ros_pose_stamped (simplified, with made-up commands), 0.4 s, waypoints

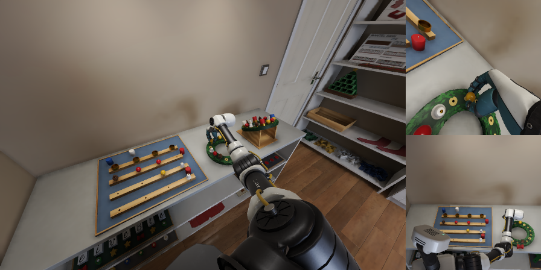R 542 -574 878, -4 -2 -100, 100 -6 -4, 19, tips 15 27 124, 24 61 125, 7 63 125, -10 43 56, -22 41 51. Base. Camera 71 -63 1473, 58 -52 -63, -66 -75 2
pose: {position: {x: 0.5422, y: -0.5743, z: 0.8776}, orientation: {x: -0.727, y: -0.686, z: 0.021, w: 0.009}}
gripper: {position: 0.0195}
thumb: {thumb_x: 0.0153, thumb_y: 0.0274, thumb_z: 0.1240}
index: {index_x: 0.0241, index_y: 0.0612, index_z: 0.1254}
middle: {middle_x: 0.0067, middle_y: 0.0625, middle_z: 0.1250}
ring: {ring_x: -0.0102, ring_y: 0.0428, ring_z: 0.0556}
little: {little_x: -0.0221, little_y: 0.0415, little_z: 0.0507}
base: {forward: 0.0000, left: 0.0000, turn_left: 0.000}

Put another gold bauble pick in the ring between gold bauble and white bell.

pose: {position: {x: 0.5419, y: -0.5742, z: 0.8695}, orientation: {x: -0.727, y: -0.686, z: 0.021, w: 0.008}}
gripper: {position: 0.0043}
thumb: {thumb_x: 0.0164, thumb_y: 0.0389, thumb_z: 0.1209}
index: {index_x: 0.0229, index_y: 0.0553, index_z: 0.1235}
middle: {middle_x: 0.0065, middle_y: 0.0573, middle_z: 0.1229}
ring: {ring_x: -0.0107, ring_y: 0.0424, ring_z: 0.0560}
little: {little_x: -0.0215, little_y: 0.0417, little_z: 0.0515}
base: {forward: 0.0001, left: -0.0001, turn_left: 0.000}
